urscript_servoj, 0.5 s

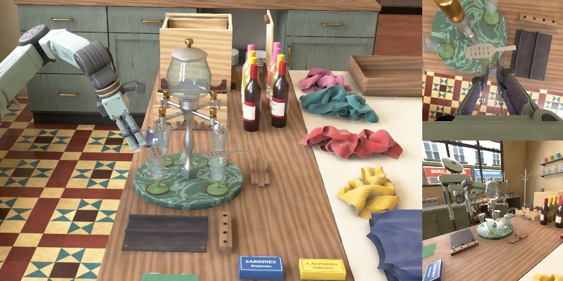R joints -80 104 67 134 86 87 -67, 629 60 188, 40 6 -91, 15 -99 0, 16. Torso joints 620. Base. Camera 832 -1401 858, 0 91 -42, 100 1 2
servoj([-1.3889, 1.8186, 1.1653, 2.3463, 1.4984, 1.5120, -1.1736])
rq_move(222)
set_torso([0.620])
set_base([0.000, 0.000, 0.0000])

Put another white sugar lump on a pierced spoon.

servoj([-1.0555, 1.8881, 1.3504, 2.0691, 1.7354, 1.5645, -1.4899])
rq_move(226)
set_base([0.000, 0.000, -0.0001])
